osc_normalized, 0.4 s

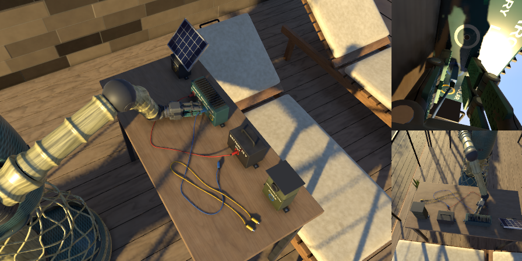R 959 -11 43, 93 -36 -7, 7 -1 100, 27. Base. Camera 411 -889 1277, 31 50 -81, 86 -51 1

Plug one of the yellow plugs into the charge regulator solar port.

[-0.191, 0.107, 0.075, 0.112, 0.078, -0.041, 0.52, 0.000, 0.000, 0.000]
